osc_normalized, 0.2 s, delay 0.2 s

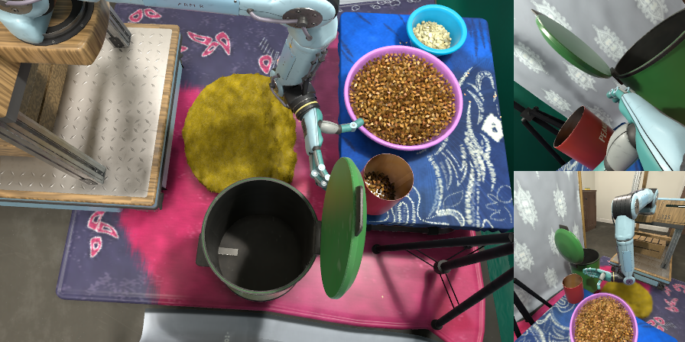R 848 -180 348, 91 -40 -9, -40 -92 1, 96, tips 15 -37 106, 21 130 107, 4 131 108, -13 131 105, -30 124 85. Camera 665 -537 1235, -3 33 -94, 100 6 -1

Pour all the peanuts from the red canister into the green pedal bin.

[0.111, -0.097, -0.006, 0.015, 0.006, 0.007, -1.00, 0.000, 0.001, 0.006, 0.000, -0.014, 0.016, 0.000, -0.027, 0.023, 0.000, -0.010, 0.009, 0.001, -0.007, 0.010]
